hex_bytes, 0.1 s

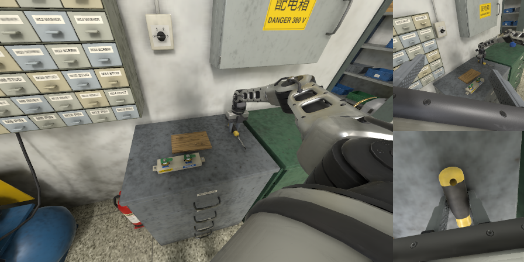R 216 485 592, 0 100 0, 98 0 21, 33. L -379 -13 -6, 50 7 86, 79 37 -49, 110. Base. Head -37 40. Camera 499, 0 64 77, 100 0 0

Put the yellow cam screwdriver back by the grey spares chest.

8008008007F97FF80582D800800800800800800000800800800800800
